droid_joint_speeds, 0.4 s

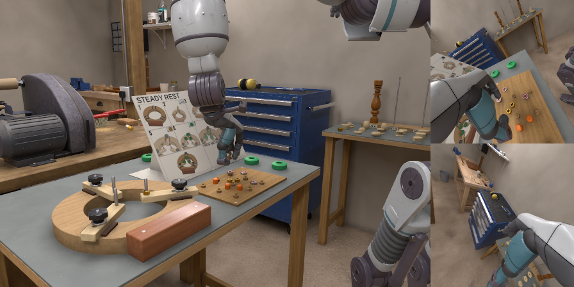R joints 113 22 -60 113 67 -115 78, 599 54 573, 0 0 -100, 100 0 0, 119, tips 21 -14 152, 30 130 154, 6 130 155. L joints 11 120 -95 125 71 46 -15, 72 570 78, 1 1 -100, -89 46 -1, 28, tips 24 -23 135, 25 -90 136, 9 -54 93. Torso joints 518. Base. Camera -887 663 373, 97 -5 -24, -5 -100 0

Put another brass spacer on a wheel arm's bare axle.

[0.00, 0.00, 0.00, 0.00, 0.00, 0.00, 0.00, 0.00, 0.000, 0.000, 0.000, 0.000, 0.000, 0.000, 0.000, 0.000, 0.000, -0.03, -0.15, 0.18, -0.15, -0.18, -0.14, 0.00, 0.84, 0.001, -0.004, 0.000, 0.002, 0.007, -0.002, 0.000, 0.000, -0.003, 0.000, 0.000, 0.000, 0.000]
